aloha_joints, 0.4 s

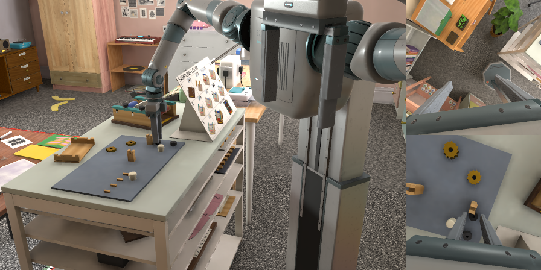R joints 32 100 -84 115 -107 40 59, 254 -613 36, 0 0 -100, -59 -81 0, 40. L joints 120 76 -82 123 -61 116 -125, 384 418 495, 0 0 -100, 0 -100 0, 128. Torso joints 855. Base. Camera 780 899 698, -41 -83 -38, -89 45 -2
[2.091, 1.318, -1.423, 2.150, -1.069, 2.017, -2.182, 1.00, 0.564, 1.750, -1.474, 2.005, -1.868, 0.696, 1.033, 0.31, 0.855, 0.000, 0.000, 0.000]

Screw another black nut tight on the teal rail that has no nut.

[2.091, 1.319, -1.423, 2.151, -1.068, 2.017, -2.182, 1.00, 0.557, 1.732, -1.484, 1.990, -1.888, 0.682, 1.047, 0.31, 0.855, 0.000, 0.000, 0.000]
